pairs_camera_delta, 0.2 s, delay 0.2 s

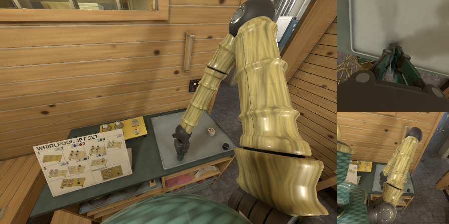R 79 282 738, 0 77 64, 96 -18 22, 4. Base. Head -22 40. Camera 753, 0 -77 -64

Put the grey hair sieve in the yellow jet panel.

position x=-13 y=-60 z=-38 rotation rx=+0.1 ry=+0.1 rz=-0.1 grip=-4 | base forward=+0 left=+0 turn_left=+0.0 | head pan=+0.1 tilt=+0.0
